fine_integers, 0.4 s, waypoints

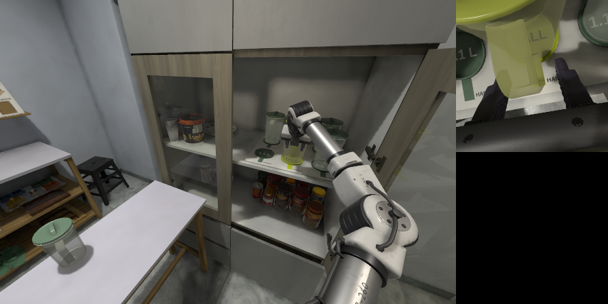R 976 -102 1138, 55 -11 -83, -21 -98 0, 52. Base. Head 14 29. Camera 258 23 1473, 85 22 -48, 25 -97 0
97592,-10222,113814,29315,-3114,9017,5164,0,0,0,2506,4988

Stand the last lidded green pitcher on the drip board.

95417,-9820,114561,29313,-3126,9014,5164,0,-3,-1,2514,4992
